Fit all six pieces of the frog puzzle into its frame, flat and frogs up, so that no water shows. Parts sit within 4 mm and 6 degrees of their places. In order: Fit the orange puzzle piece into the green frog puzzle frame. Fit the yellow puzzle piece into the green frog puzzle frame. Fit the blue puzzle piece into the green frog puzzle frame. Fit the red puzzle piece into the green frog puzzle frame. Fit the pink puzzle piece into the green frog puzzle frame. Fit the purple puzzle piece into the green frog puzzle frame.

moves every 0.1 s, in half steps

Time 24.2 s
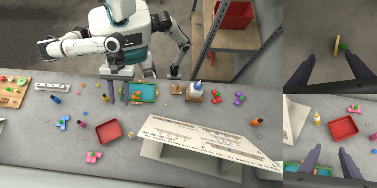C566 R463678318494584446401500511050e396640366 L551890429499591458400500502080e560754458

Le505508501
hold
hold
hold
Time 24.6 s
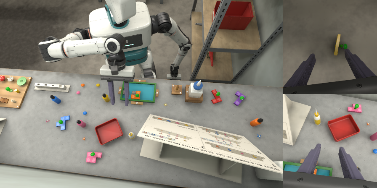C566 R463678318494584446401500511050e396641366 L551890429499591458400500502080e561755458

L511504498499502498500
L520506495
L523506492
L521504493
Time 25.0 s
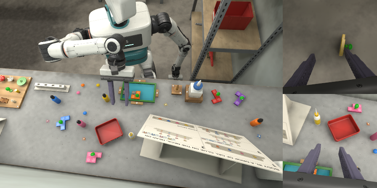C566 R463679318494584446401500511050e396641366 L554891428499590457400500503080e560755457

L519500493
L518500494
L516500495
L511500496
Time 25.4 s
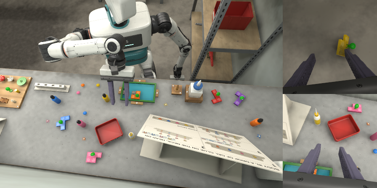C566 R463679318494584446401500511050e396641366 L559891427499590457400500503080e561755455

hold
hold
hold
hold
